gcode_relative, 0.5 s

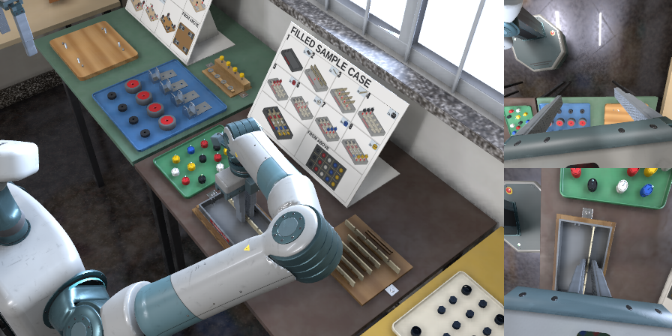R 505 -172 31, 0 0 -100, 99 -14 0, 15. L 352 505 276, 0 0 -100, 0 100 0, 128. Base. Camera -54 -776 1093, 47 49 -74, 71 -70 -1

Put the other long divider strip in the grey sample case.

T1 G91 G1 X11.6 Y-21.1 Z28.3
T2 G91 G1 X-0.2 Y0.4 Z-0.1
